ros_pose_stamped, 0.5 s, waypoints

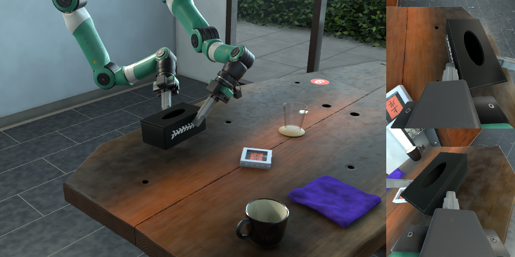R 400 -27 93, 76 -36 -54, -60 -70 -38, 0. L 515 23 101, 3 -68 -73, -96 -22 16, 0. Base. Camera 1634 -597 671, -80 43 -42, 48 88 0
right_pose: {position: {x: 0.3995, y: -0.0268, z: 0.0934}, orientation: {x: -0.788, y: 0.384, z: -0.481, w: 0.003}}
right_gripper: {position: 0.0000}
left_pose: {position: {x: 0.5152, y: 0.0228, z: 0.1013}, orientation: {x: 0.746, y: -0.557, z: 0.233, w: 0.281}}
left_gripper: {position: 0.0000}
base: {forward: 0.0000, left: 0.0000, turn_left: 0.000}

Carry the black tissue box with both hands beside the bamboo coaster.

right_pose: {position: {x: 0.4055, y: -0.0248, z: 0.0955}, orientation: {x: -0.787, y: 0.380, z: -0.486, w: 0.011}}
left_pose: {position: {x: 0.5087, y: 0.0187, z: 0.0999}, orientation: {x: 0.741, y: -0.560, z: 0.225, w: 0.293}}
left_gripper: {position: 0.0003}
base: {forward: -0.0472, left: 0.1529, turn_left: -0.017}
